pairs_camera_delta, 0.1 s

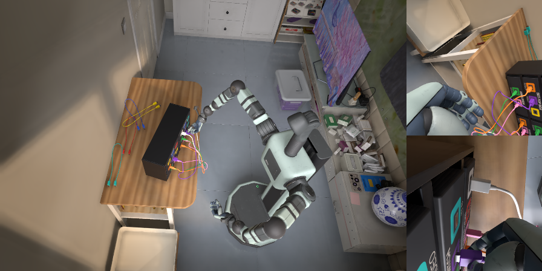R -108 -28 1861, -85 47 -25, 13 65 75, 0, tips 3 39 100, 13 54 107, 6 38 52, -9 36 47. L 62 374 1521, -32 -84 44, 54 -54 -64, 24, tips 12 -21 104, 18 -58 106, 3 -57 105, -10 -58 102. Base. Camera 1658, 5 -55 -83

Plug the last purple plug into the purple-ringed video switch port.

R: position x=-11 y=-4 z=-5 rotation rx=+0.2 ry=-0.9 rz=+0.9 grip=+1 thumb thumb_x=+14 thumb_y=+26 thumb_z=-16 index index_x=+8 index_y=-42 index_z=-25 middle middle_x=+0 middle_y=+0 middle_z=+0 ring ring_x=+0 ring_y=+0 ring_z=+0 | L: position x=-1 y=+0 z=+0 rotation rx=+0.0 ry=+0.0 rz=+0.0 grip=-1 thumb thumb_x=+0 thumb_y=+0 thumb_z=+0 index index_x=+0 index_y=+0 index_z=+0 middle middle_x=+0 middle_y=+0 middle_z=+0 ring ring_x=+0 ring_y=+0 ring_z=+0 | base forward=+0 left=+0 turn_left=+0.0
